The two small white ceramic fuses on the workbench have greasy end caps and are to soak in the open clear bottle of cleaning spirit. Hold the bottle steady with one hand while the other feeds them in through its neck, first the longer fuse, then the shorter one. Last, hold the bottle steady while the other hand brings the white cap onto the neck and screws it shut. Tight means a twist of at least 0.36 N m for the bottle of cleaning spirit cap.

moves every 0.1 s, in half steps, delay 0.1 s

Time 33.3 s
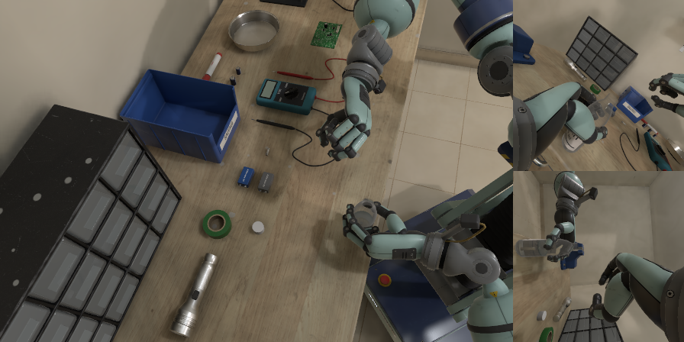C561 R508651340425550458525462411010t518529607i517565608m507543574r490540566e575628455 L526678319460531586591501542019t515472623i523439624m507436624r490457556e601683217

R470496541497530476500
R470496541495530477500e485512497
R468498542495530477500e481514496
R468498542495530477500
R468496542495530477500
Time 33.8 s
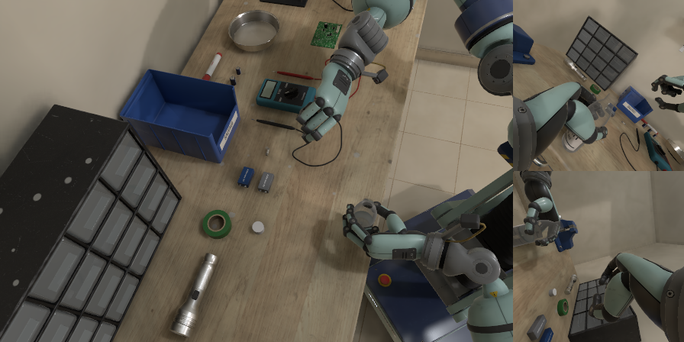C561 R498651350428565475492456411010t518529607i517565608m507543574r490540566e577628456 L526678319460531586591501542019t515472623i523439624m507436624r490457556e601683217

R469496544494530475500
R467496544494530475500
R466500542495530477500
R466504542495530477500
R469510544495530477500
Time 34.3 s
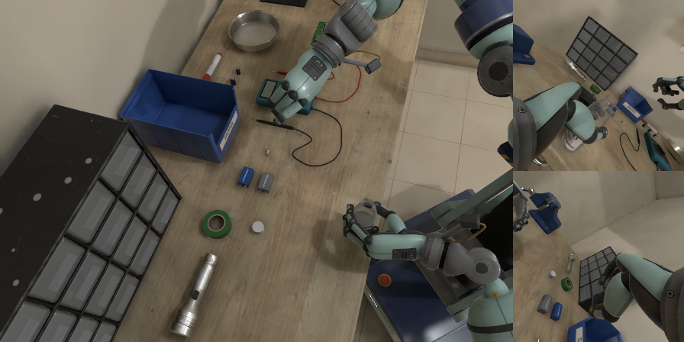C561 R489651360440579489458457420010t518529607i517565608m507543574r490540566e576625455 L526678319460531586591501542019t515472623i523439624m507436624r490457556e601683217

R470518541495528477500
R473526535495528477500
R475536528494530475500
R482542522494530475500
R487546517495530477500
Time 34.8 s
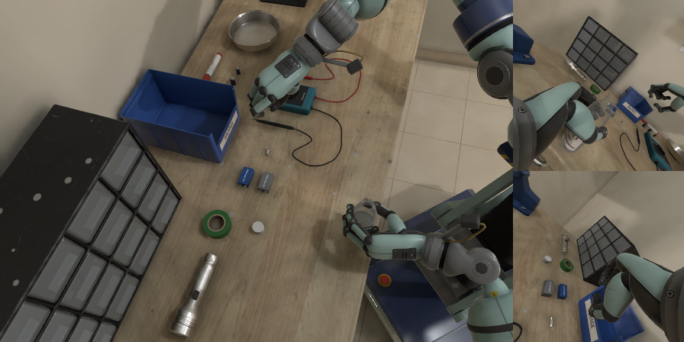C561 R481659368458591498430466437010t518529607i517565608m507543574r490540566e572622452 L526678319460531586591501542019t515472623i523439624m507436624r490457556e601683217

R492548512495530477500
R496550509495530477500
R499550504495530477500
R501550504495530477500
R499550504494530475500
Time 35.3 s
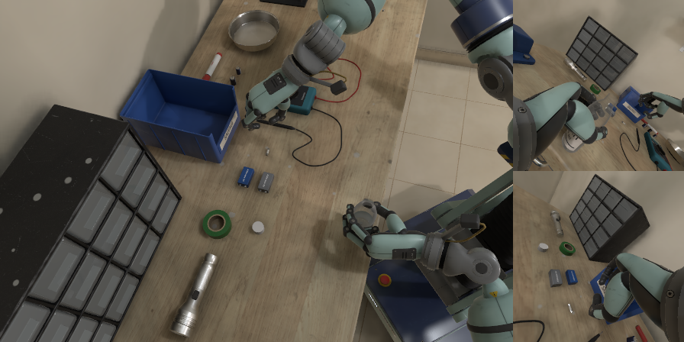C561 R480672370479598502410481461010t518529607i517565608m507543574r490540566e566617446 L526678319460531586591501542019t515472623i523439624m507436624r490457556e601683217

R499550504494528475500
R499552504495528477500
R499552504496522482500
R501550504498514490500
R503542503499506496500
